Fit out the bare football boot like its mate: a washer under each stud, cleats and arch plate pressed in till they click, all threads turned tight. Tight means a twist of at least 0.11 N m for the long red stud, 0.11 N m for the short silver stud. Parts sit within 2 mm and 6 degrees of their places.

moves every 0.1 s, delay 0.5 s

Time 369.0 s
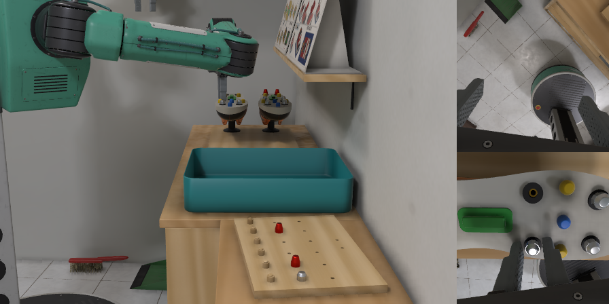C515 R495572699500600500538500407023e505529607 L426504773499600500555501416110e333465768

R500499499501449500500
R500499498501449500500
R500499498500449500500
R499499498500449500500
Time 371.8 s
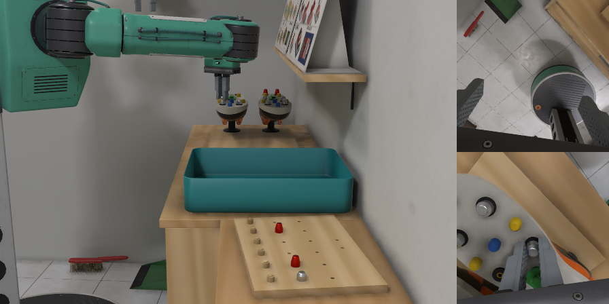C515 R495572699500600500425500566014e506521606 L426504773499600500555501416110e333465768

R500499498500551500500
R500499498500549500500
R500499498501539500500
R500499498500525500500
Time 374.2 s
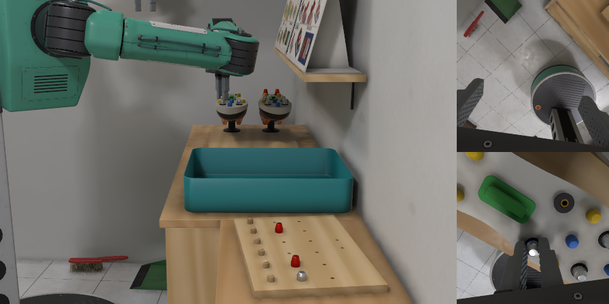C515 R495572700500600501563501423014e505529607 L426504773499600500555501416110e333465768

R499499498500550500500
R499499498500551500500
R499499498500551501500
R499499498500550501500
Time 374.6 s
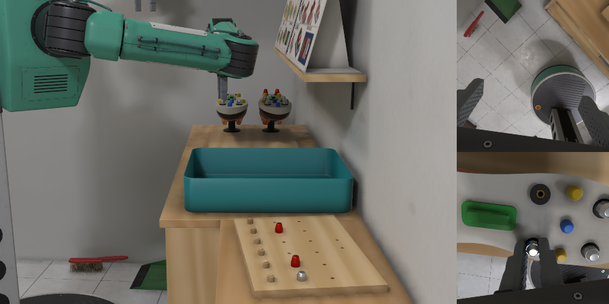C515 R495572699500600500511500401014e505531607 L426504773499600500555501416110e333465768

R499499498500533500500
R499499499500513500500
hold
hold
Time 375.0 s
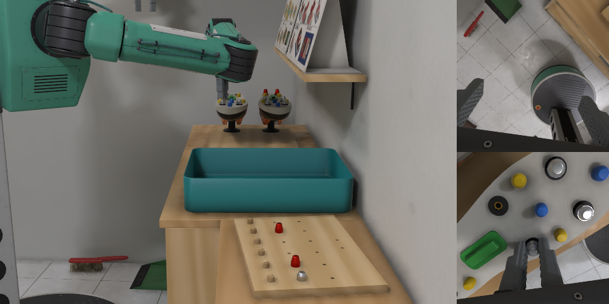C515 R495572699500600500438500422014e504534607 L426504773499600500555501416110e333465768

R499499498500499500510
R499499498500499500509
hold
hold
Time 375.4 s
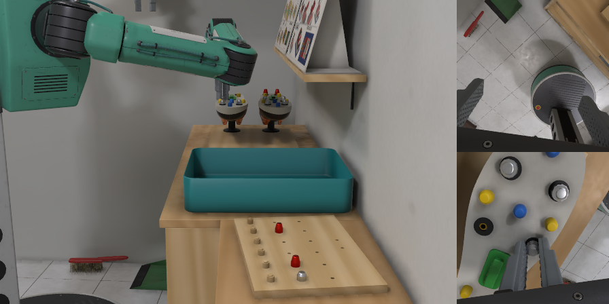C515 R495572699500600500417500444014e504535608 L426504773499600500555501416110e333465768

R500499499501499500500
R500499499501483500500
R500499499500462500500
R500499499500451500500
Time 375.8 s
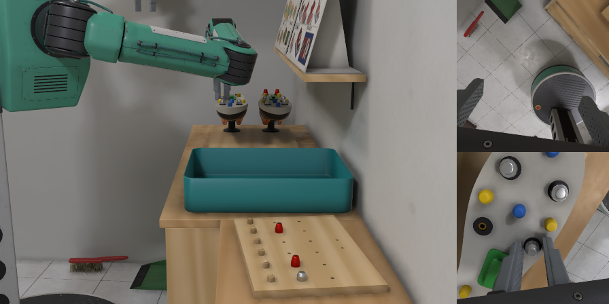C515 R495572699500600500418500443023e504535608 L426504773499600500555501416110e333465768

R499499499500449500500
R499499498500449500500
R500499498501449500500
R500499499501449499500
R500499499500449499500
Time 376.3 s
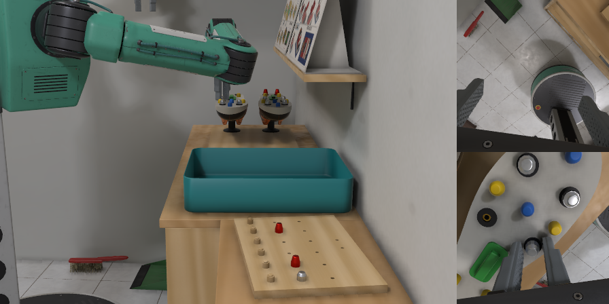C515 R495572699500600500437500422023e504534607 L426504773499600500555501416110e333465768

R499499499500449500500
R499499499500449500500
R500499498500449500500
R500499498500449500500
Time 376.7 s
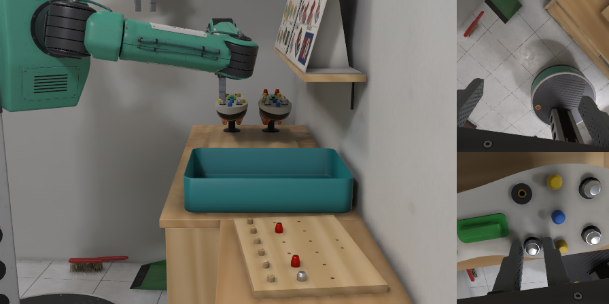C515 R495572699500600501520501402023e505530607 L426504773499600500555501416110e333465768

R500499498500449500500
R500499499500449500500
R500499499501449500500
R500499499501450500500
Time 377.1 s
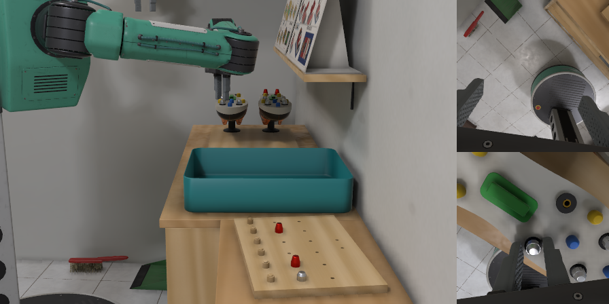C515 R495572699500600500583500445023e505527607 L426504773499600500555501416110e333465768

R500499498500449500500
R499499498500449500500
R499499499500449500500
R500499499500449500500
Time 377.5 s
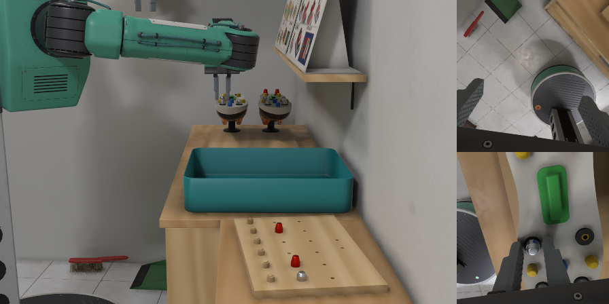C515 R495572699500600500598500520023e506525606 L426504773499600500555501416110e333465768

R500499499500449500500
R500499498500449500500
R499499498500449500500
R499499498500449500500
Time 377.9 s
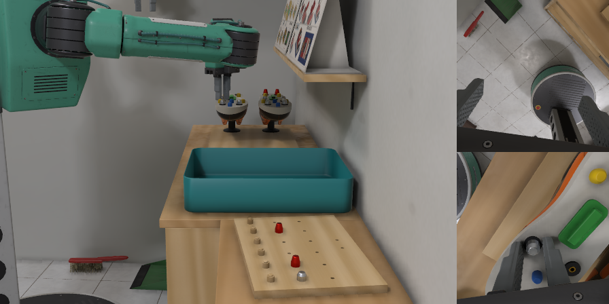C515 R495572699499600500555500583023e506524606 L426504773499600500555501416110e333465768

R500499499500449500500
R500499499500450500500
R500499499501467500500
R500499499501488500500
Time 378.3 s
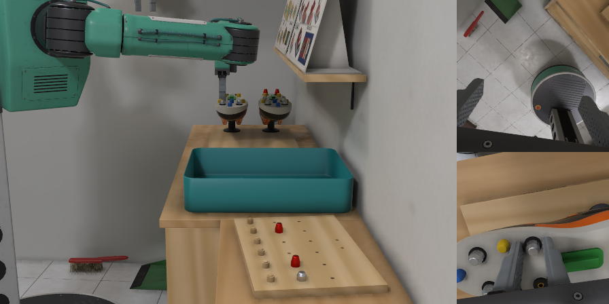C515 R495572699499600500480500598023e506522606 L426504773499600500555501416110e333465768

hold
hold
hold
hold
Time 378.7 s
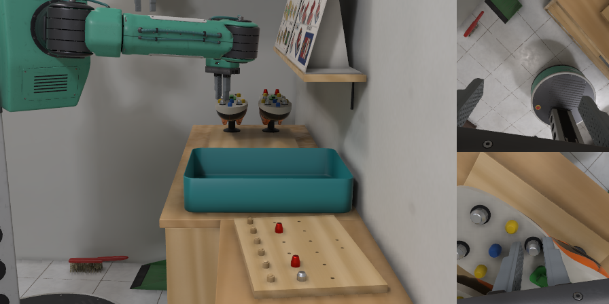C515 R495572699499600500419500559023e506521606 L426504773499600500555501416110e333465768

R499499499
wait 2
R499499498500500500477
hold
R500499499
hold
R499499499500501500500
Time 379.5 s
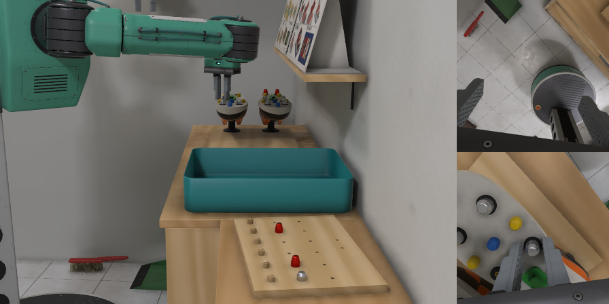C515 R495572699499600500416499555023e506521606 L426504773499600500555501416110e333465768

R499499499500518500500
R499499499500540500500
R499499499500550500500
R499499499500552500500
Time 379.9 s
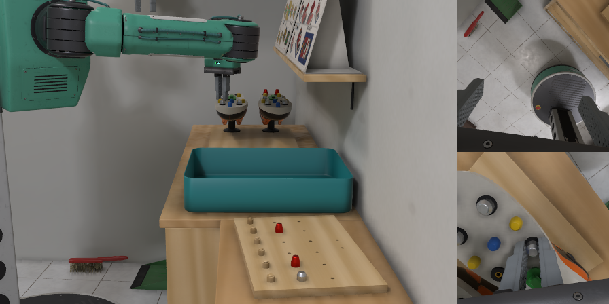C515 R495572699499600500416500555014e506521606 L426504773499600500555501416110e333465768

R499499499500553500500
R500499499500553500500
R500499499500553500500
R500499499500553500500
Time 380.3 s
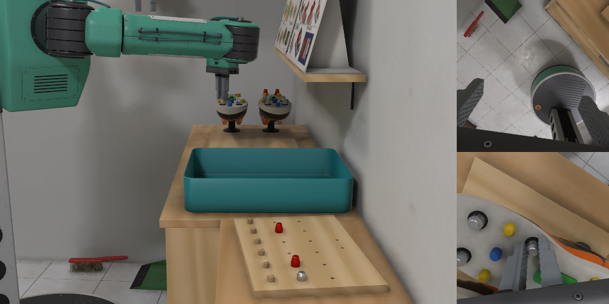C515 R495572699499600500445500583014e506522606 L426504773499600500555501416110e333465768

R499499499500553500500
R499499499500553500500
R499499499500554500500
R499499498501553500500
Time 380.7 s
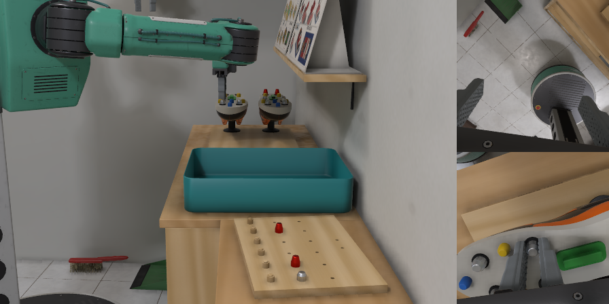C515 R495572699499600500532500595014e506523607 L426504773499600500555501416110e333465768

R499499498501553500500
R499499498500553500500
R499499498500553500500
R499499498500553500500
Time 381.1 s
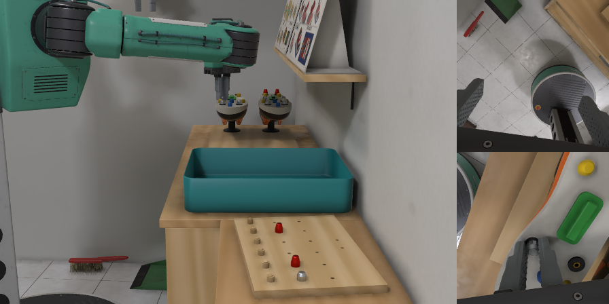C515 R495572700500600500591500541014e506525607 L426504773499600500555501416110e333465768

R499499499500553501500
R499499499500552501500
R499499499500549500500
R499499498500546500500
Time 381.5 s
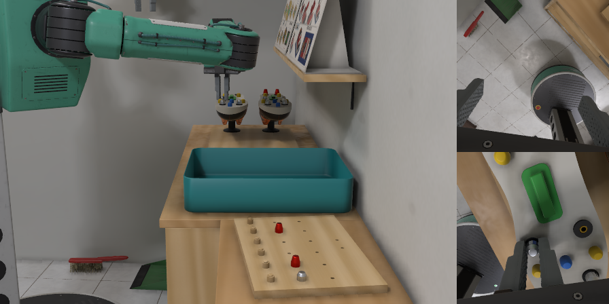C515 R495572700500600501592500462014e506527606 L426504773499600500555501416110e333465768

R499499498500536500500
R499499499500524500500
R499499499500519500500
R499499499501518500500
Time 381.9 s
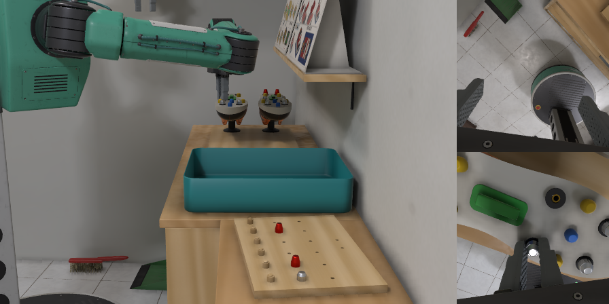C515 R495572700500600500538500408014e505529607 L426504773499600500555501416110e333465768

R499499499501517500500
R499499499500517500500
R500499499500498500500
hold
